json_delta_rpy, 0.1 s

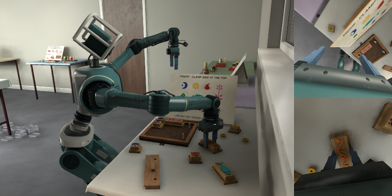R 558 -295 25, 0 0 -100, -95 -33 0, 39. L 503 211 324, 0 0 -100, 0 -100 0, 110. Base. Camera 145 -1306 580, 11 95 -29, 99 -13 -4

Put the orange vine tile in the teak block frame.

{"right": {"position": {"x": 0.2, "y": 0.0, "z": 6.8}, "grip": 0.26}}
